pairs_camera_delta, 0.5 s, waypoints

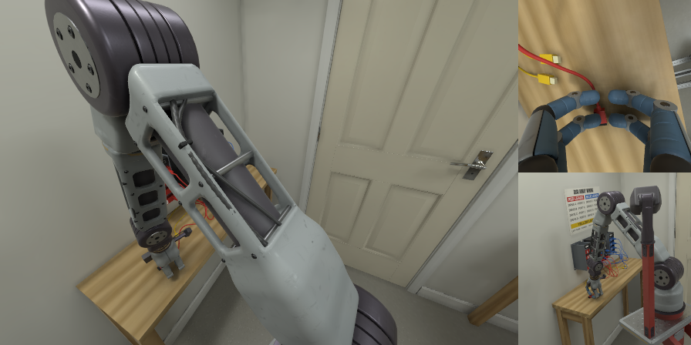R -304 306 628, -15 70 70, 68 59 -44, 10, tips 19 -13 130, 18 13 130, -18 13 131, -18 -13 131. Base. Camera 1414, 0 -86 -51

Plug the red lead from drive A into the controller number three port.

position x=-4 y=+3 z=+6 rotation rx=-4.2 ry=+2.0 rz=-3.7 grip=-1 thumb thumb_x=+0 thumb_y=+0 thumb_z=+0 index index_x=+0 index_y=+0 index_z=+1 middle middle_x=+0 middle_y=+0 middle_z=+0 ring ring_x=+0 ring_y=+0 ring_z=+0 | base forward=+0 left=+0 turn_left=+0.0
